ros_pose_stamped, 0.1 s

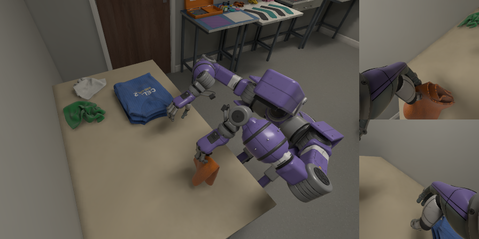R 527 -243 968, 26 1 -97, 97 0 26, 46, tips 15 17 124, 21 77 126, 4 78 126, -13 78 122. L 553 24 1013, 0 0 -100, -100 9 0, 5, tips 9 -38 123, 21 -56 125, 4 -60 125, -12 -55 122. Base. Camera 868 369 1697, -34 -59 -73, -88 48 2
right_pose: {position: {x: 0.5271, y: -0.2432, z: 0.9679}, orientation: {x: 0.699, y: 0.703, z: 0.096, w: 0.091}}
right_gripper: {position: 0.0459}
right_thumb: {thumb_x: 0.0146, thumb_y: 0.0166, thumb_z: 0.1242}
right_index: {index_x: 0.0215, index_y: 0.0774, index_z: 0.1256}
right_middle: {middle_x: 0.0035, middle_y: 0.0776, middle_z: 0.1255}
right_ring: {ring_x: -0.0129, ring_y: 0.0776, ring_z: 0.1219}
left_pose: {position: {x: 0.5533, y: 0.0243, z: 1.0134}, orientation: {x: -0.676, y: 0.737, z: -0.001, w: 0.001}}
left_gripper: {position: 0.0054}
left_thumb: {thumb_x: 0.0085, thumb_y: -0.0376, thumb_z: 0.1231}
left_index: {index_x: 0.0212, index_y: -0.0556, index_z: 0.1252}
left_middle: {middle_x: 0.0036, middle_y: -0.0603, middle_z: 0.1253}
left_ring: {ring_x: -0.0123, ring_y: -0.0545, ring_z: 0.1222}
base: {forward: 0.0000, left: 0.0000, turn_left: 0.000}

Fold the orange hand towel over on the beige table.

right_pose: {position: {x: 0.5271, y: -0.2431, z: 0.9678}, orientation: {x: 0.699, y: 0.703, z: 0.096, w: 0.091}}
right_gripper: {position: 0.0460}
right_thumb: {thumb_x: 0.0146, thumb_y: 0.0163, thumb_z: 0.1242}
right_index: {index_x: 0.0214, index_y: 0.0776, index_z: 0.1256}
right_middle: {middle_x: 0.0036, middle_y: 0.0777, middle_z: 0.1255}
right_ring: {ring_x: -0.0128, ring_y: 0.0777, ring_z: 0.1219}
left_pose: {position: {x: 0.5511, y: 0.0234, z: 1.0134}, orientation: {x: -0.702, y: 0.712, z: -0.001, w: 0.004}}
left_gripper: {position: 0.0000}
left_thumb: {thumb_x: 0.0167, thumb_y: -0.0570, thumb_z: 0.1161}
left_index: {index_x: 0.0203, index_y: -0.0457, index_z: 0.1212}
left_middle: {middle_x: 0.0041, middle_y: -0.0535, middle_z: 0.1224}
left_ring: {ring_x: -0.0121, ring_y: -0.0532, ring_z: 0.1217}
base: {forward: 0.0001, left: 0.0000, turn_left: 0.000}
